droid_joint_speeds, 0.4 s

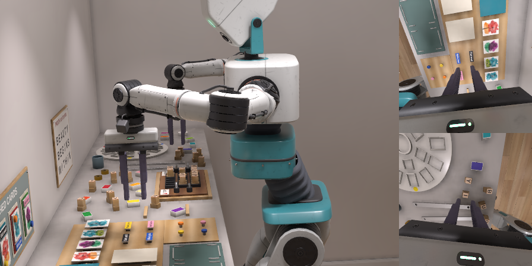R joints 97 83 -97 119 93 -89 -53, 363 -376 896, 0 4 -100, -100 1 0, 32. L joints 128 81 -121 119 -82 93 -44, 359 380 943, 0 0 -100, 99 15 0, 31. Torso joints 325. Base. Camera 24 1797 1422, 11 -97 -22, -99 -11 -4

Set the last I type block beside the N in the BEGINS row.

[-0.03, 0.02, -0.01, -0.04, -0.06, 0.00, -0.06, 0.75, 0.00, 0.00, 0.00, 0.00, 0.00, 0.00, 0.00, 0.75, 0.000, 0.000, 0.000, 0.000]
